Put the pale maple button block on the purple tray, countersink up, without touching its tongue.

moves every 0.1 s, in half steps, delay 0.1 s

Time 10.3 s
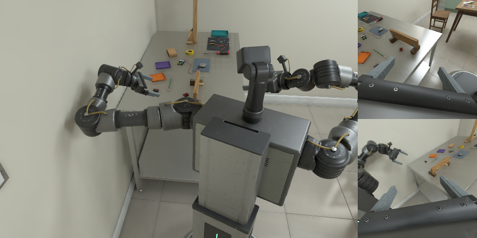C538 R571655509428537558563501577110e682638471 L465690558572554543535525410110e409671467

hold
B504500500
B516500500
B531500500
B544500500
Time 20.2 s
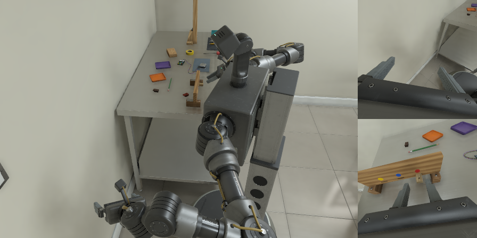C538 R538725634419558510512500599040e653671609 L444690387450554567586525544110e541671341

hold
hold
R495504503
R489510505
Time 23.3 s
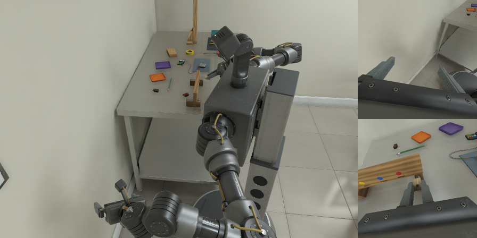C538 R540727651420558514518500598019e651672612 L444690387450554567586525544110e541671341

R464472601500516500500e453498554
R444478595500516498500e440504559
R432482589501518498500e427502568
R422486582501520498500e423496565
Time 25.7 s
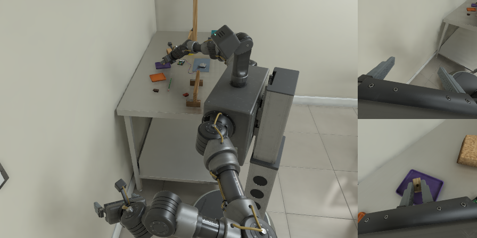C538 R463736721441561553567500574019e550677644 L444690387450554567586525544110e541671341

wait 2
R502504500
R502508500
R502512500
R500512500
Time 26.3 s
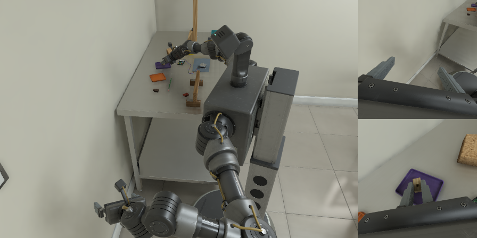C538 R464737721441561553567500574019e550678644 L444690387450554567586525544110e541671341

R500512500
R502510500
R502508500
R500506500
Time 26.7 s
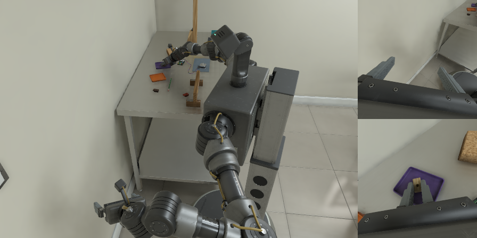C538 R464740721441561553567500574019e550679643 L444690387450554567586525544110e541671341

hold
hold
hold
R500502500500500498519
hold
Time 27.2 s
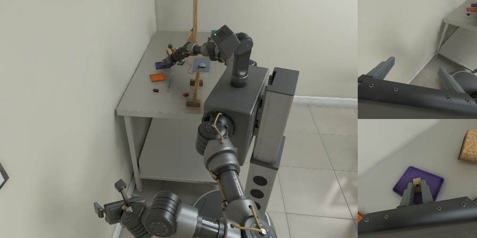C538 R464740721441561553567500574019e550680643 L444690387450554567586525544110e541671341

hold
hold
hold
hold
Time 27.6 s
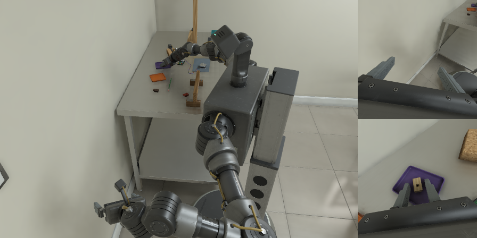C538 R464741721441561553567499574038e549680643 L444690387450554567586525544110e541671341

R502496500
R505488497
R514470489
R522452481
R531436472
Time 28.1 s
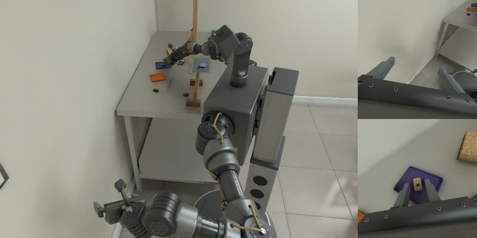C538 R465738719441561553567499574038e553677644 L444690387450554567586525544110e541671341

R537424465
R539426464
R534438470
R524456478
